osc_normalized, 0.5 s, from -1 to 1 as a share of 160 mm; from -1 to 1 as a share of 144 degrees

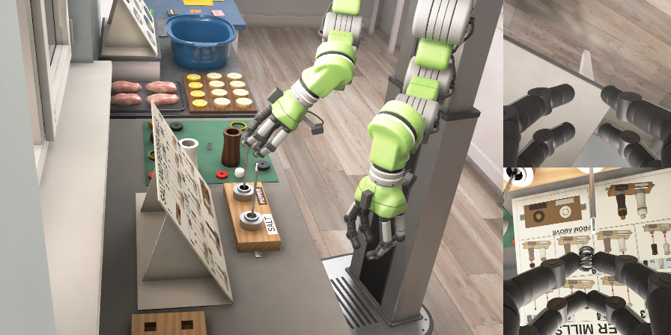R 505 186 243, 55 -24 -80, 39 92 -1, 8, tips 18 -12 147, 18 12 147, -18 5 146, -18 -7 146. L 384 502 177, 0 0 -100, -26 97 0, 21, tips 18 18 147, 18 -18 147, -18 -18 146, -18 18 147. Base. Camera 994 1253 887, -36 -78 -51, -92 37 8

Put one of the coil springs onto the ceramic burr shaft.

[0.015, 0.029, -0.029, 0.000, -0.001, 0.001, 1.00, 0.000, 0.000, 0.000, 0.000, 0.000, 0.000, 0.000, 0.000, 0.000, 0.000, 0.000, 0.000, -0.001, -0.002, 0.002, 0.000, 0.000, 0.000, 0.66, 0.000, 0.000, 0.000, 0.000, 0.000, 0.000, 0.000, 0.000, 0.000, 0.000, 0.000, 0.000, 0.000, 0.000, 0.000]
